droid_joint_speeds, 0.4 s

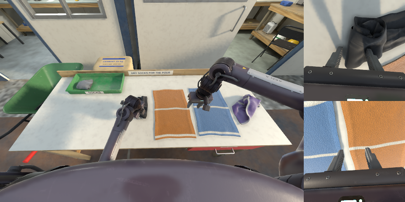R joints 82 58 -88 108 -84 -9 142, 462 -256 960, 9 0 -100, 4 100 1, 50. L joints 0 -2 -16 102 -12 -90 -88, 474 79 840, 21 -10 -97, 88 -42 23, 55. Torso joints 783. Base. Head 0 54. Camera 127 -2 1484, 58 0 -81, 0 -100 0

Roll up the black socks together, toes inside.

[0.00, 0.00, 0.00, 0.00, 0.00, 0.00, 0.00, 0.55, -0.03, 0.01, -0.01, 0.02, 0.00, 0.08, 0.01, 0.62, 0.000, 0.000, 0.000, 0.000, 0.00, 0.00]
